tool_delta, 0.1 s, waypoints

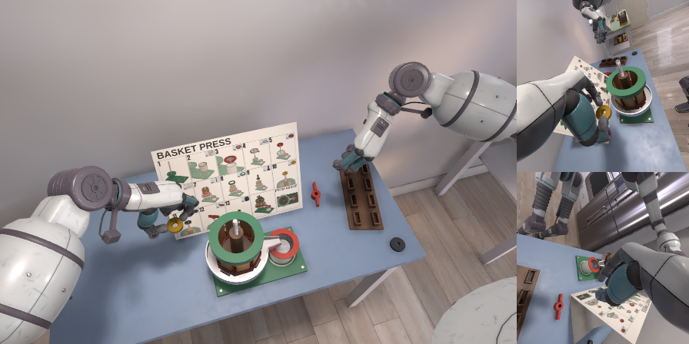R 255 753 551, -38 92 13, -42 -4 -91, 17, tips 21 39 154, 30 77 154, 6 77 155. L -180 753 356, 9 99 -8, -79 2 -62, 17, tips 24 -32 134, 26 -82 136, 8 -56 80. Base. Camera 1018, 2 83 56, 100 -3 0

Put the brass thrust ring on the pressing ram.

R501500500500500500500t500500500i500500500m500500500 L569434459497501525485t502488495i502513494m500500500 B500500500
